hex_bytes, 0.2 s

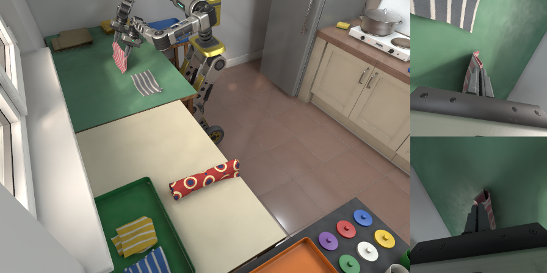R -594 810 1679, -43 87 -25, 75 49 43, 2. L -484 814 1491, -43 87 -25, -75 -49 -43, 3. Base. Camera 919, 0 72 70, 100 0 0

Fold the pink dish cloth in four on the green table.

8029087ED8317F8807FFF8057077EC7CF7F97FFF2B800800800
